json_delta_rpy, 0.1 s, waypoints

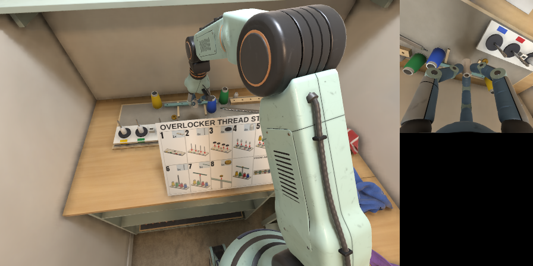R 596 149 172, 15 5 -99, 16 98 8, 16, tips 0 -15 146, 14 8 146, -14 8 146. Base. Camera 41 201 707, 58 -7 -81, -12 -99 0

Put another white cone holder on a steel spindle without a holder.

{"arm": {"position": {"x": -28.9, "y": 58.4, "z": 0.1}, "rotation": {"roll": 0.2, "pitch": 0.5, "yaw": 2.2}, "grip": 0.01, "thumb": {"thumb_x": 0.0, "thumb_y": 7.7, "thumb_z": -3.6}, "index": {"index_x": -11.7, "index_y": -6.9, "index_z": -5.9}, "middle": {"middle_x": 10.2, "middle_y": -5.5, "middle_z": -4.9}}, "base": {"forward": 0.0, "left": 0.2, "turn_left": 0.0}}
